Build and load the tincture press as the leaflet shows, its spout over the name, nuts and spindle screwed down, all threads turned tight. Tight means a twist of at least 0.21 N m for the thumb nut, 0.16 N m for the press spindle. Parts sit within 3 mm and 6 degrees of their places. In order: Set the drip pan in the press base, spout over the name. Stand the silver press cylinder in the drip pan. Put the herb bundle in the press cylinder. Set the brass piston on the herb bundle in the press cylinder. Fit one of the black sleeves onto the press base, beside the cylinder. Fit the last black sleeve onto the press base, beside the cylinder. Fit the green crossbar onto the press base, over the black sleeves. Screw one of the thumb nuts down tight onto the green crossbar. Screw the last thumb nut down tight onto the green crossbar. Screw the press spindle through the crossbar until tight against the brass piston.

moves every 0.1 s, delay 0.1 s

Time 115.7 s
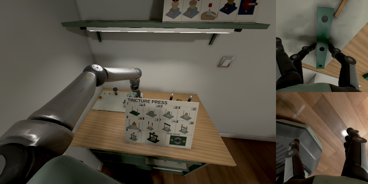C541 R586780204514599505569494428126t500425645i523574647m500574647r477574647e573634182 L494655394500600500594500534035t500527645i523398629m500474646r477397629e452553340 E520541

Lt500495500m500504500
Lt500495500m500504500
Lt500500499m500504500
Lt500494498m500507498r500501501
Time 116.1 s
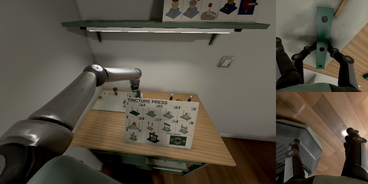C541 R586780204514599505569494428126t500425645i523574647m500574647r477574647e573634182 L494655394500600500594500534027t500523645i523398629m500478646r477397629e452553340 E520541

Lt500483493i500504504m500524490r500505504
Lt500473488i500506505m500537480r500506505
Lt500470485i500506505m500541476r500506505
Lt500471486i500506505r500506505
L500497499i500506505r500506505
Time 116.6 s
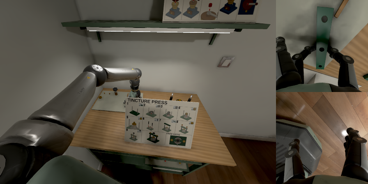C541 R586780204514599505569494428126t500425645i523574647m500574647r477574647e573634182 L494655394500600500594500534023t500521644i523403634m500480646r477403634e452553340 E520541

L500494499i500507505r500507505
L500489498r500507504
L500484498501499500500
L501475497502496501500i500505503r500505503
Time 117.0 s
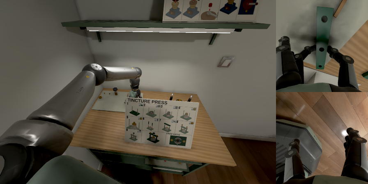C541 R586779204514599505569494428126t500425645i523574647m500574647r477574647e573634181 L494653394500600500594500534023t500520644i523410639m500480646r477411640e451552340 E520541

L502468496503493501500i500505503r500507504
L504461495505491502500
L505456493506488503500i500504502
L508451492507484504500e506465494
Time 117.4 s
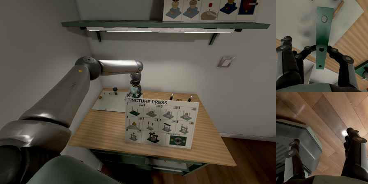C541 R586779204514599505569494428126t500425645i523574647m500574647r477574647e574634181 L496638393497600506590500544023t500520644i523415642m500480646r477418644e448544339 E520541

L509450491507480505500e517458491
L510451491508480506500i500503501r500502501e524458488
L510457491507481506500e528463486
L508466492506483506500i500503501e530472486
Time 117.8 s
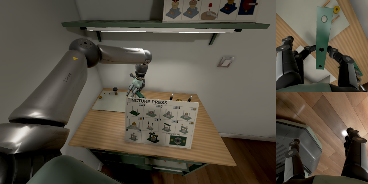C541 R586780204514599505569494428126t500425645i523574647m500574647r477574647e573634182 L499618390486598515574500568023t500520644i523419644m500480646r477420644e452528336 E520541

L506472494505486505500i500503501e528478487
L503481496503490504500e522488491
L501488497501494502500e515493494
L500495498
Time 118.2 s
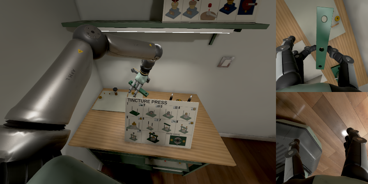C541 R586780204514599505569494428126t500425645i523574647m500574647r477574647e573634182 L502607388476595518559500581023t500520644i523422645m500480646r477421645e463518331 E520541

hold
hold
L499499499501500500500
hold
B502496495
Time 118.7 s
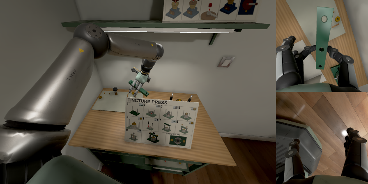C541 R586780204514599505569494428126t500425645i523574647m500574647r477574647e573634182 L502607388476595518558500581023t500520644i523422645m500480646r477421645e465517330 E520541

B506486482
B510472464
B514460449
B516453442
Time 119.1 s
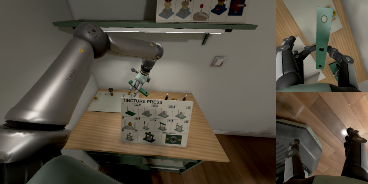C541 R588779204515599505569493428126t500425645i523574647m500574647r477574647e578634180 L503607388477596518558499581023t500520644i523422645m500480646r477421645e471517331 E520541

L505497497500500501500 B516454443
B514460450
B510473465
B504488483
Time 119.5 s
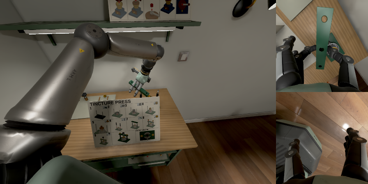C541 R584780203514599505570494428126t500425645i523574647m500574647r477574647e573634180 L502607387475595518558500581023t500520644i523422645m500480646r477421645e467516330 E520541

hold
hold
hold
hold
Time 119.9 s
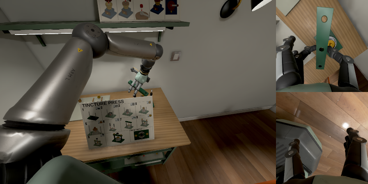C541 R586779204514599505570494428126t500425645i523574647m500574647r477574647e574634181 L501607388476595518558500581023t500520644i523422645m500480646r477421645e464516330 E520541

hold
hold
hold
hold
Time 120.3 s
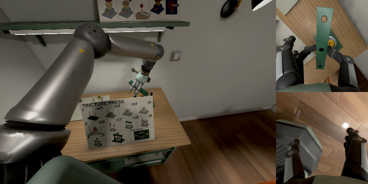C541 R585780204514599505570494428126t500425645i523574647m500574647r477574647e573634182 L502607388475595518558500581023t500520644i523422645m500480646r477421645e464517330 E520541

hold
L501499499500498499500
L503500499499495498500
L505501499498490497500e511505500
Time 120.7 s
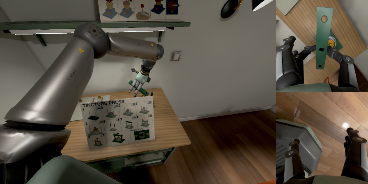C541 R586780204514599505569494428126t500425645i523574647m500574647r477574647e573634182 L502607388476595517557499582023t500520644i523422645m500480646r477421645e465517330 E520541

L507501499497485495500e514505499
L510503501496479493500e512511501
L511505502496476490500e508516505
L511506502497474489500e501513505
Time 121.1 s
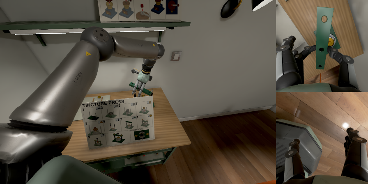C541 R586780204514599505569494428126t500425645i523574647m500574647r477574647e573634182 L506608388480598508537500593023t500520644i523422645m500480646r477421645e469520330 E520541

L510506502498474489500e496510505
L508504502499477490500t500473487m500542475e492509506
L506504502500482492500e490509506
L504502502500488495500e493505503
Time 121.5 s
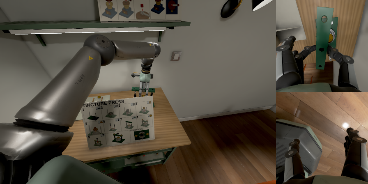C541 R586779204514599505570494428126t500425645i523574647m500574647r477574647e573634181 L511611389495600500500500600023t500520644i523422645m500480646r477421645e467524333 E520541

L502501501500493497500e496504502
L501500499
hold
hold
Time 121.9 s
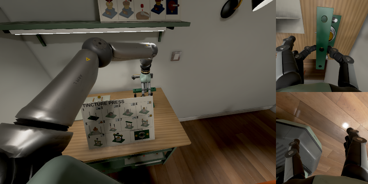C541 R586780204514599505569494428126t500425645i523574647m500574647r477574647e573634182 L513613390500600500487500599023t500520644i523422645m500480646r477421645e465526334 E520541

L499498499
hold
L499500502
L499501506
L498503512500501500500
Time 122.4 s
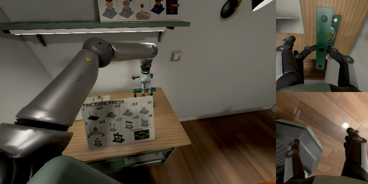C541 R586780204514599505569494428126t500425645i523574647m500574647r477574647e573634182 L513613391500600500488500599023t500520644i523422645m500480646r477421645e465527334 E520541

L498503515
L498503513499501500500
L499501508
L499499503
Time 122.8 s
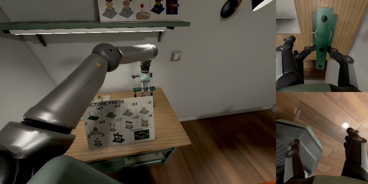C541 R586780204514599505569494428126t500425645i523574647m500574647r477574647e573634182 L512615396500600499489501599023t500520644i523422645m500480646r477421645e473531333 E520541

L498498500501500500500
L498498498
hold
L499499499
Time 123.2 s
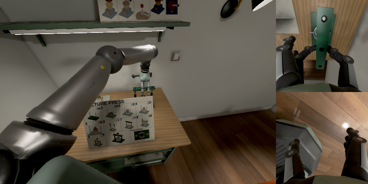C541 R586780204514599505570494428126t500425645i523574647m500574647r477574647e573634182 L512615398500600499489501599023t500520644i523422645m500480646r477421645e474532333 E520541

L499501499
L499502498
L498503498
L499503498
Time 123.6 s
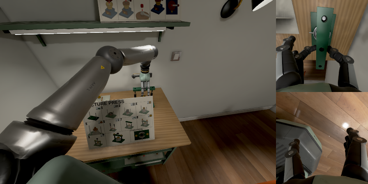C541 R586780204514599505569494428126t500425645i523574647m500574647r477574647e573634182 L512616398499600499489501599023t500520644i523422645m500480646r477421645e474533333 E520541

L499504498
L499504498
L499504499
L499504499
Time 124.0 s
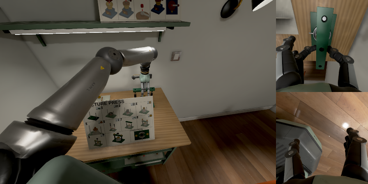C541 R586780204514599505569494428126t500425645i523574647m500574647r477574647e573634182 L512618398500600499489501599023t500520644i523422645m500480646r477421645e474534334 E520541

L499504498
L499504498
L499504498
L499504498
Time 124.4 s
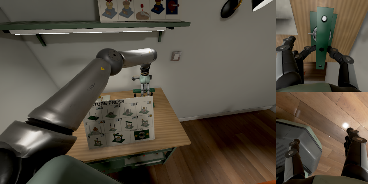C541 R586780204514599505569494428126t500425645i523574647m500574647r477574647e573634182 L512621398500600499489501599023t500520644i523422645m500480646r477421645e474535334 E520541

L499504499
L499504499
L499506498
L499498499
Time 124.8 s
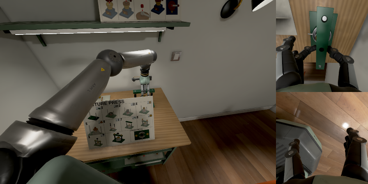C541 R586780204514599505569494428126t500425645i523574647m500574647r477574647e573634182 L512622398500600499489501599023t500520644i523422645m500480646r477421645e474536334 E520541

L499498499
hold
hold
hold
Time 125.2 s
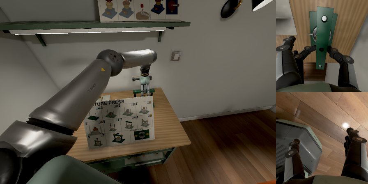C541 R586780204514599505569494428126t500425645i523574647m500574647r477574647e573634182 L512622398500600499489501599023t500520644i523422645m500480646r477421645e474536334 E520541

hold
L499497498
L499495498500501500500
hold
L499497499500500500500
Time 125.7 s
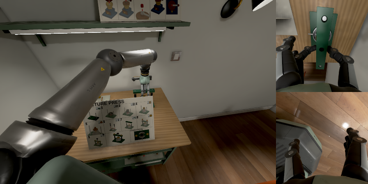C541 R586780204514599505569494428126t500425645i523574647m500574647r477574647e573634182 L512622397500600499490501599023t500520644i523422645m500480646r477421645e474535334 E520541

hold
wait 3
L499498498
L499498497
hold
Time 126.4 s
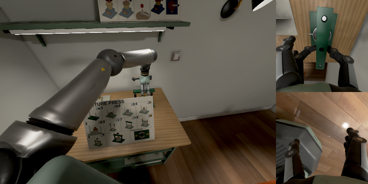C541 R586780204514599505570494428126t500425645i523574647m500574647r477574647e573634182 L512621398499600499490501599023t500520644i523422645m500480646r477421645e474535334 E520541

hold
hold
L499499499
L498501499
L498502499
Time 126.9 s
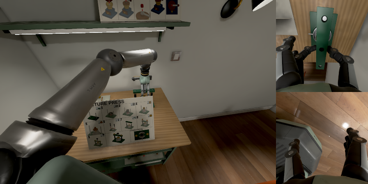C541 R586780204514599505569494428126t500425645i523574647m500574647r477574647e573634182 L512621397499600499490501599023t500520644i523422645m500480646r477421645e474535334 E520541

L498502499
L499503499
L499503499
L499503498
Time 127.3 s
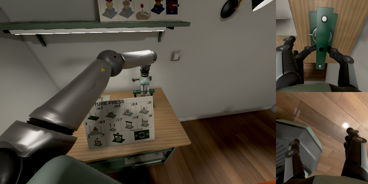C541 R586780204514599505569494428126t500425645i523574647m500574647r477574647e573634182 L512623398499600499490501599023t500520644i523422645m500480646r477421645e474536334 E520541

L498504498
L498504499
L499503499
L499503498
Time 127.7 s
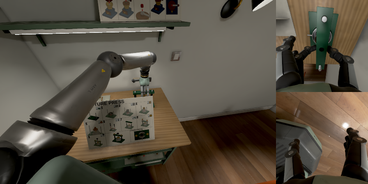C541 R586780204514599505569494428126t500425645i523574647m500574647r477574647e573634182 L512626398499600499490501599023t500520644i523422645m500480646r477421645e473538335 E520541

L499502498
L499501499
hold
hold
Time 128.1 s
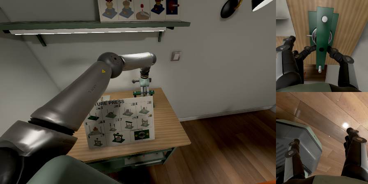C541 R586780204514599505569494428126t500425645i523574647m500574647r477574647e573634182 L512627398499600499490501599023t500520644i523422645m500480646r477421645e473538335 E520541

hold
Lt500486495m500524490
L499499498t500501500m500501500
Lm500500501
Lm500499500
Lt500500499
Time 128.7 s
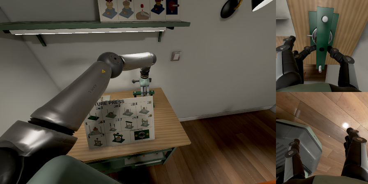C541 R586780204514599505569494428126t500425645i523574647m500574647r477574647e573634182 L512627398499600499490501599027t500523644i523422645m500478647r477421645e473538335 E520541

L499499499t500501500m500500499
L499498499t500505500i500498499m500496500r500498499
L499496499t500508501i500488494m500493500r500488493
L498491499i500483491m500494500r500483490
L497488498500501501500i500484490m500497500r500483489
L492485497500502501500t500502500i500488491
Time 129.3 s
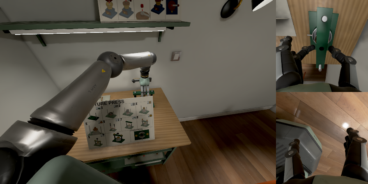C541 R586780204514599505569494428126t500425645i523574647m500574647r477574647e573634182 L512625398499600499490501599039t500529645i523412640m500472646r477411639e473537335 E520541

L486484497500504501500i500491493r500494495
L476485497500507502500r500496496
L468488496500509503500i500497497r500497497
L459491495500512503500i500499499r500496497
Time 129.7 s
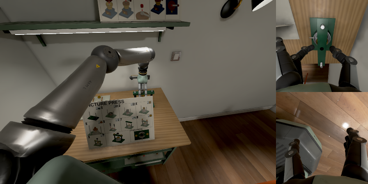C541 R586780204514599505570494428126t500425645i523574647m500574647r477574647e573634182 L506619397497600499496501600042t500530645i523398630m500471646r477400632e468532335 E520541

L452494494500514504500
L447496493500515504500
L447497492501516504500r500499499
L448499490501517505500
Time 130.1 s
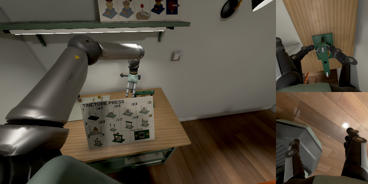C541 R586780204514599505569494428126t500425645i523574647m500574647r477574647e573634182 L489616395492600500514501599042t500531645i523397629m500471646r477398630e451524335 E520541

L448501488501517505500
L449503485502517505500e453495491
L449505482503517505500e450500489
L450507480503517505500e448506486
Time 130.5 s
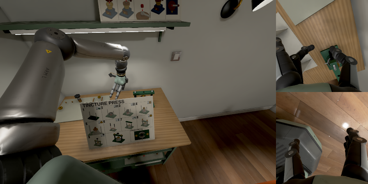C541 R586780204514599505569494428126t500425645i523574647m500574647r477574647e573634182 L466616390486599504539501592042t500531645i523397629m500471646r477398629e430519331 E520541

L451509478502517504500
L455508479502516504500
L460508480503515504500e456511480
L467507483503512503500e460517482
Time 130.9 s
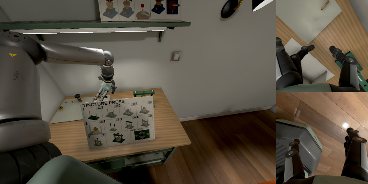C541 R586779204514599505569494428126t500425645i523574647m500574647r477574647e574634182 L443620381482597514564501577042t500531645i523397629m500471646r477398629e408521323 E520541

L474505486502509502500e469515484
L483503491501506501500
L491501494500503501500
L497500497500501501500
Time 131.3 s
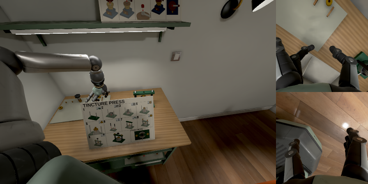C541 R586779204514599505569494428126t500425645i523574647m500574647r477574647e574634182 L431623375482596520575500567042t500531645i523397629m500471646r477398629e394528315 E520541

hold
hold
hold
hold
